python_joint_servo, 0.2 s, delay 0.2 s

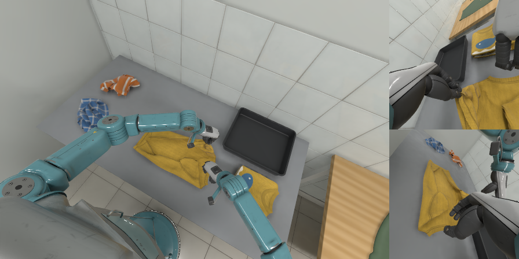R joints 77 41 -85 105 71 -49 3, 481 -78 892, 1 0 -100, 46 89 0, 27, tips 16 25 124, 21 68 126, 4 68 125. L joints 74 15 -69 70 59 -58 7, 611 16 908, 0 0 -100, -72 69 0, 0, tips 12 -42 125, 22 -49 125, 4 -49 125. Torso joints 301. Base. Camera 249 -99 1692, 42 23 -88, 60 -80 7
right.servo_j([1.349, 0.709, -1.488, 1.831, 1.240, -0.851, 0.047])
right.gripper.move(0.027)
right.move_thumb(0.016, 0.025, 0.124)
right.move_index(0.021, 0.068, 0.126)
right.move_middle(0.004, 0.068, 0.125)
left.servo_j([1.289, 0.266, -1.197, 1.225, 1.035, -1.017, 0.117])
left.gripper.move(0.000)
left.move_thumb(0.012, -0.042, 0.125)
left.move_index(0.022, -0.049, 0.125)
left.move_middle(0.004, -0.049, 0.125)
torso.move(0.301)
base.move(0.000, 0.000, 0.000)

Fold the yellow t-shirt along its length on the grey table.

right.servo_j([1.365, 0.766, -1.466, 1.810, 1.384, -0.856, -0.140])
right.gripper.move(0.028)
right.move_thumb(0.015, 0.025, 0.124)
left.servo_j([1.235, 0.327, -1.215, 1.454, 0.880, -1.088, 0.387])
left.move_thumb(0.020, -0.082, 0.103)
left.move_index(0.017, -0.023, 0.111)
left.move_middle(0.005, -0.037, 0.118)
